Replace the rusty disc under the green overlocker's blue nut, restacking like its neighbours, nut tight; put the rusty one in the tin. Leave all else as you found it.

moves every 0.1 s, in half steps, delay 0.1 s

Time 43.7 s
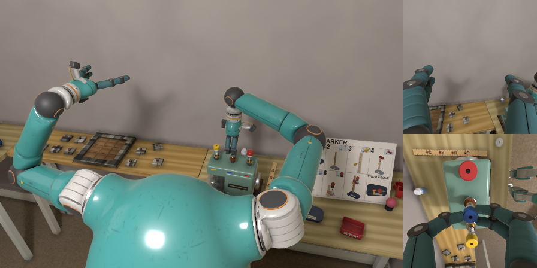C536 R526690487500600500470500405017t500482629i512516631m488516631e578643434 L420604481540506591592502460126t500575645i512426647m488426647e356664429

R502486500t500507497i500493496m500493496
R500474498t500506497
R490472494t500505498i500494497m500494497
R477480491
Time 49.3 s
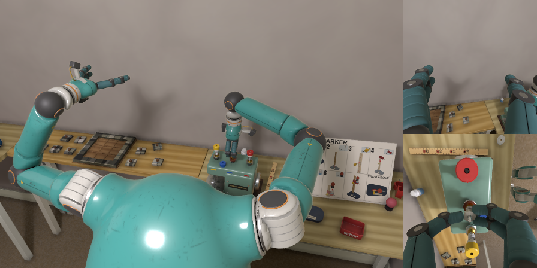C536 R526695486500600500469500405013t500481629i512510631m488512631e578645433 L420604481540506591592502460126t500575645i512426647m488426647e356664429

Rt500502500i500500499m500498499
Rt500504499i500499499m500496499
Ri500500499
R498498500i500499499
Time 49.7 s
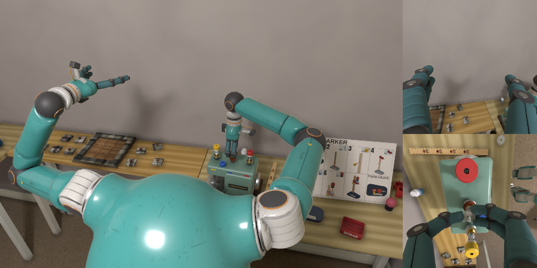C536 R526695486500600500469500405011t500483629i512510630m488512631e578645433 L420604481540506591592502460126t500575645i512426647m488426647e356664429

R498484500t500503499i500498499
R500468500m500496498
R500462502t500505498i500497499m500495498
R500466500
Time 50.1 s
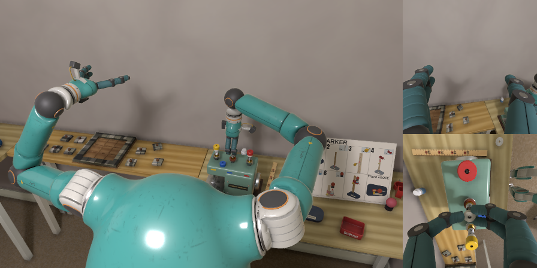C536 R526689486499600501469500405010t500483629i512509630m488511631e578642433 L420604481540506591592502460126t500575645i512426647m488426647e356664429

R506474490i500497499
R512480479
R519490467
R524498460
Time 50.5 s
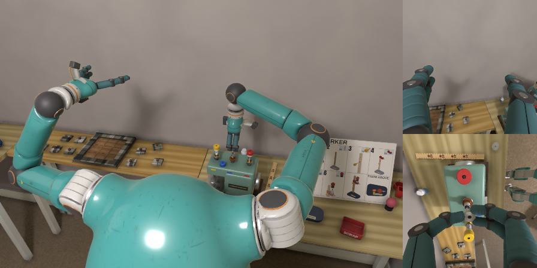C536 R529685481500600501469500405010t500483629i512509630m488511631e582640431 L420604481540506591592502460126t500575645i512426647m488426647e356664429

R521508465
R515516474t500505498
R507532486
R503546495m500494497
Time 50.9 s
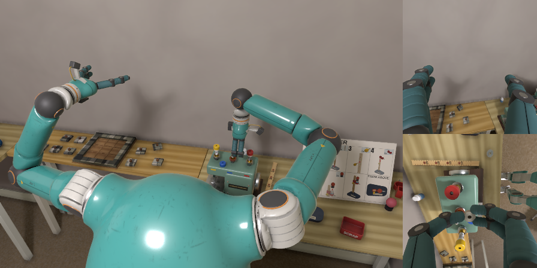C536 R532689476500600501469500405010t500483629i512509630m488511631e587642428 L420604481540506591592502460126t500575645i512426647m488426647e356664429

R500564498
R500572500e502530498
R500564500t500505497i500497498
R500546500
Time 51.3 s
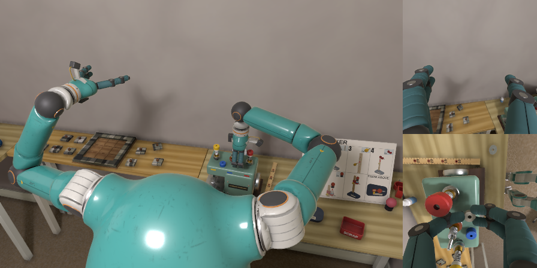C536 R532703476500600500469500405010t500483629i512509630m488511631e588649427 L420605481540506591592502460126t500575645i512426647m488426647e356664429

R498526500
R500514500t500504498i500498499m500495498
R500506500500502500500t500501500i500499500m500498500
Rt500499500i500501500m500501500
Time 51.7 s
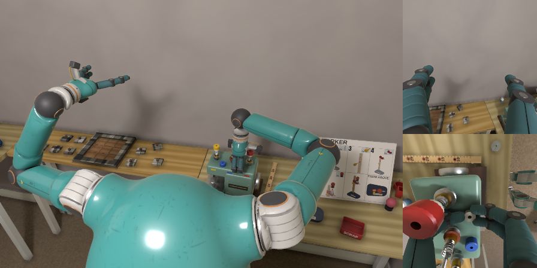C536 R532706476500600500469500405010t500483629i512509630m488511631e588651427 L420604481540506591592502460126t500575645i512426647m488426647e356664429

Rt500498500i500502500m500502500
R500502500500498500500t500497500i500504500m500504500
Rt500496500i500505500m500505500
Rt500493501i500511500m500509500
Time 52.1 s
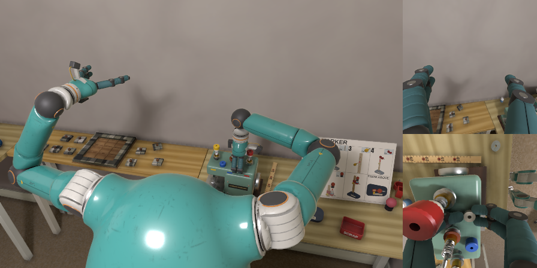C536 R532707476500600500469500405016t500480629i512512630m488514631e588651427 L420604481540506591592502460126t500575645i512426647m488426647e356664429

Rt500493501i500508500m500510500
Rt500494501
R500496502m500503500
R500478502t500497500m500499500
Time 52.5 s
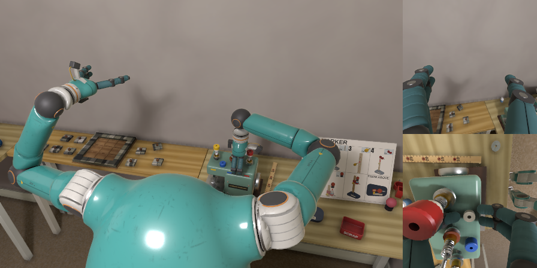C536 R532706476500600500469500405030t500474630i512520630m488523631e588651427 L420605481540506591592502460126t500575645i512426647m488426647e356664429

R500456500t500501500
R500434500t500505500m500498500
R500424500t500505500
R500434500
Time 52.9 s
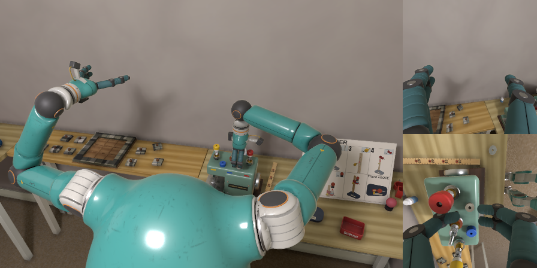C536 R532694476500600500469500405027t500477630i512520630m488521630e587645427 L420604481540506591592502460126t500575645i512426647m488426647e356664429

R500452500500506500500t500504500i500498500m500497500
R500472502500542500500t500501499i500499500m500499500
R499486504500582498500t500502500i500499500m500498500e495486503
R495492505500602498500t500501499i500499500e491488506
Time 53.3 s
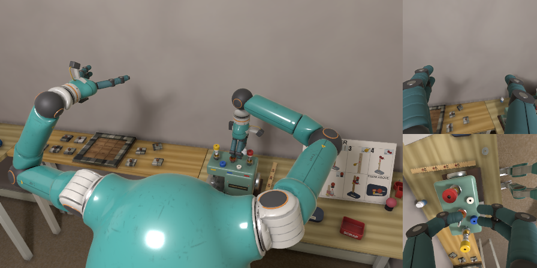C536 R532686477500600500442500419023t500479629i512519630m488519630e587641428 L420604481540506591592502460126t500575645i512426647m488426647e356664429

R494492510500606500500t500501500e491492506
R492496512500606500500i500498500m500499500e489498507
R491496514502606500500i500500501e488496509
R491496514502606500500
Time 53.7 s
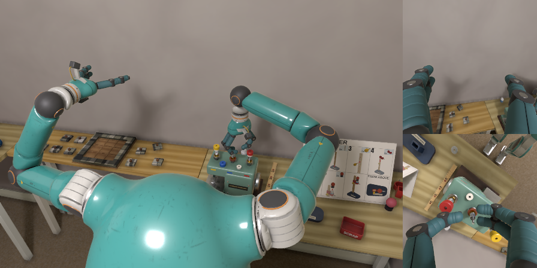C536 R530685479500600500400500494021t500480629i512518631m488518630e584639430 L420605481540506591592502460126t500575645i512426647m488426647e356664429

R491500514500606500500i500501500
R489498517502606500500
R489502517502606498500
R489502517500604500500e484496510
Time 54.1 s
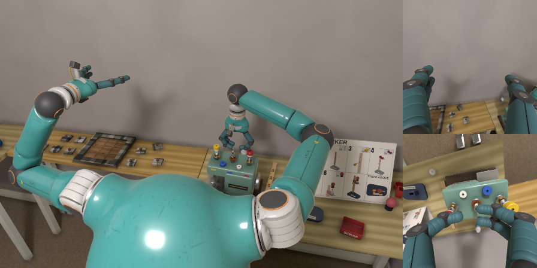C536 R528685483500600500425500566021t500480629i512519631m488518630e581640432 L420604481540506591592502460126t500575645i512426647m488426647e356664429

R491504514500604500500e487496507
R492506512502606500500e489500505
R494508510502606500500e491502504
R497508507502606500500
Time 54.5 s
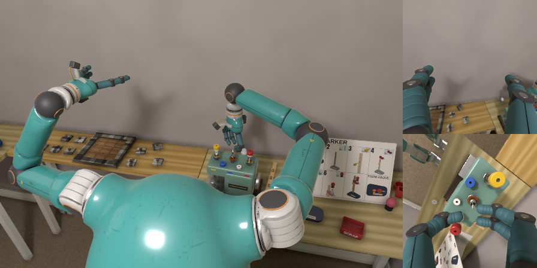C536 R526686485500600500493500600021t500480629i512519631m488518630e578639433 L420604481540506591592502460126t500575645i512426647m488426647e356664429

R499512504500598500500
R498526502500562500500
R498544500500524500500
R500548498
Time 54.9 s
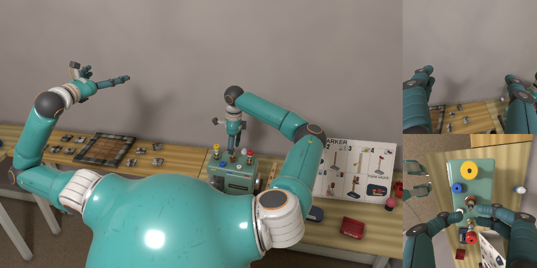C536 R526692486500600500531500595021t500480629i512519631m488518630e578643433 L420605481540506591592502460126t500575645i512426647m488426647e356664429

R500542500
R500530500
R500516500t500504500i500496500m500496500
R500506500t500505500i500495500m500495500
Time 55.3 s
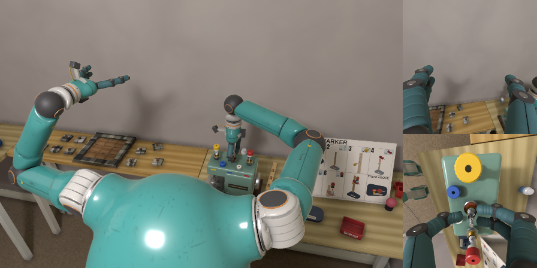C536 R526698486500600500531500595020t500481629i512518631m488517630e578647433 L420604481540506591592502460126t500575645i512426647m488426647e356664429

Ri500495500
Rt500504500i500495500m500495500
Ri500495500m500495500
Rt500503500i500495500m500495500
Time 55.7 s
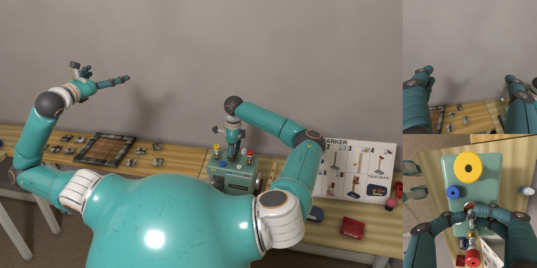C536 R526699486500600500531500595008t500486629i512511631m488511630e578647433 L420604481540506591592502460126t500575645i512426647m488426647e356664429

Rt500503500i500495500m500495500
Rt500499500i500499500m500500499
Rt500501498i500499499m500499499
Rt500504497i500498498m500498498
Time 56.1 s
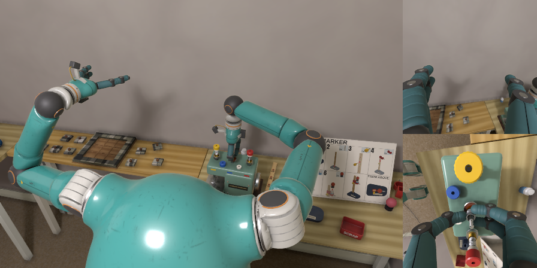C536 R526699486500600500531500595007t500486630i512510631m488510630e578647433 L420604481540506591592502460126t500575645i512426647m488426647e356664429

R500498500i500497497m500497498
R500486500t500504498i500497498
R500470500t500504498i500496498m500496498
R500458500m500496499
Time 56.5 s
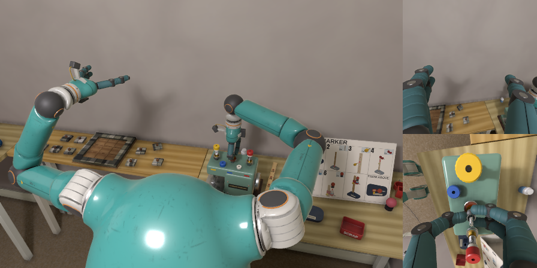C536 R526695486500600500531500595005t500488628i512510630m488509630e578645433 L420604481540506591592502460126t500575645i512426647m488426647e356664429

R500454500
R500460500e498472502
R500470502
R496476511
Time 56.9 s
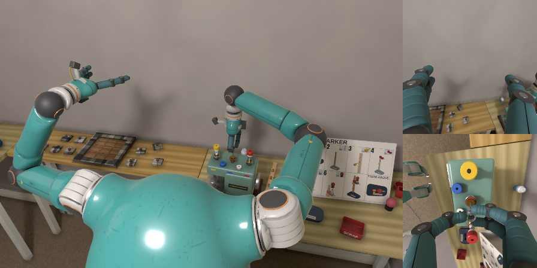C536 R526687486500600500531500595004t500488628i512509630m488509630e578640433 L420605481540506591592502460126t500575645i512426647m488426647e356664429

R489480523
R482490537
R480500548
R481508543
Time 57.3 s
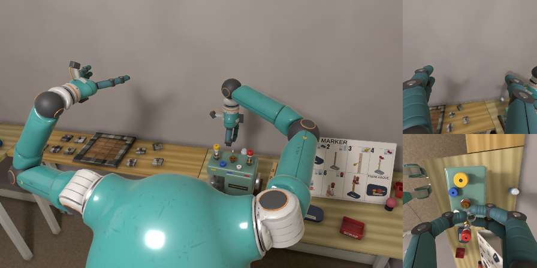C536 R523685493499600500531500595004t500488628i512509630m488509630e570638437 L420604481540506591592502460126t500575645i512426647m488426647e356664429

R486516530
R493532516
R497546505
R500562500
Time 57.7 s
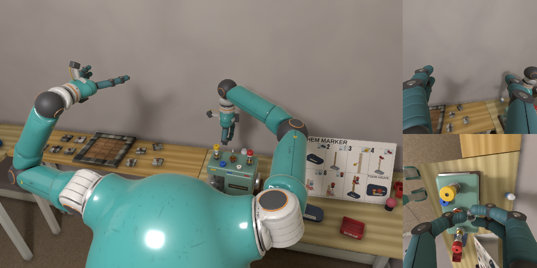C536 R521691498500600500531500595004t500488628i512509630m488509630e566641439 L420604481540506591592502460126t500575645i512426647m488426647e356664429

R500570498
R500562498
R500544500
R500526500
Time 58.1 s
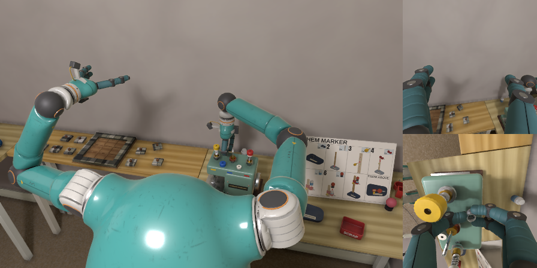C536 R521703498500600500531500595004t500488628i512509630m488509630e566649438 L420604481540506591592502460126t500575645i512426647m488426647e356664429

R500516500t500503499
R500508500500502500500t500501500i500499500m500499500
R500506500500504500500t500499500i500501500m500501500
R500506500500500500500t500498500i500502500m500502500
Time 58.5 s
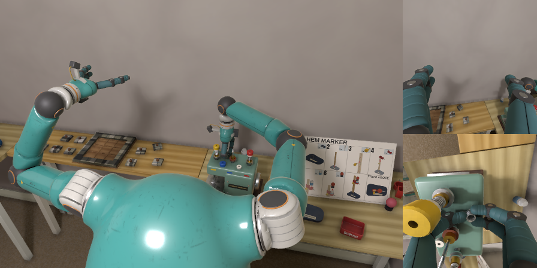C536 R521706497500600500532500595006t500487629i512509630m488509630e566650438 L420604481540506591592502460126t500575645i512426647m488426647e356664429

R500506500t500497499i500504500m500504500
R500504500500498500500t500496500i500505500m500505500
Rt500494500i500508500m500508500
Rt500496500
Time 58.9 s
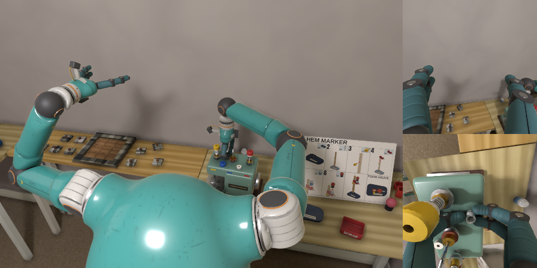C536 R521706497500600500531500595015t500483629i512514630m488514630e566650438 L420605481540506591592502460126t500575645i512426647m488426647e356664429

Rt500498500
R502496500i500501500
R502478500t500500501e500480502
R500456502
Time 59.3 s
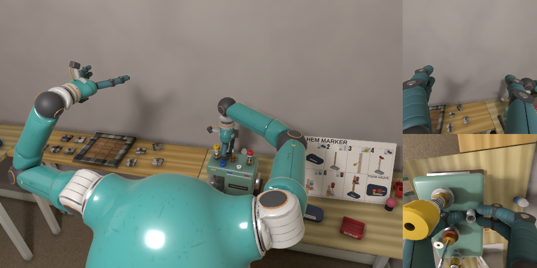C536 R521705497500600500531500595021t500480629i512518630m488518630e566649438 L420604481540506591592502460126t500575645i512426647m488426647e356664429

R498434502
R500426500
R500432500
R502450498t500498500i500502500m500501500
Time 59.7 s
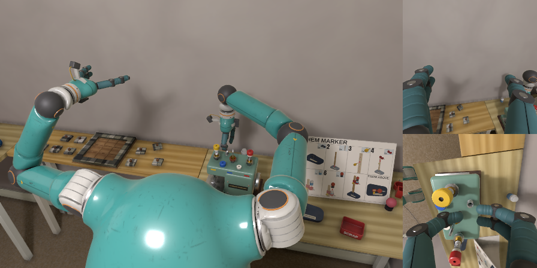C536 R521689497499600500531500595021t500480630i512518630m488519630e566641439 L420604481540506591592502460126t500575645i512426647m488426647e356664429

R506468489
R509478477
R516490464m500501500
R521498454
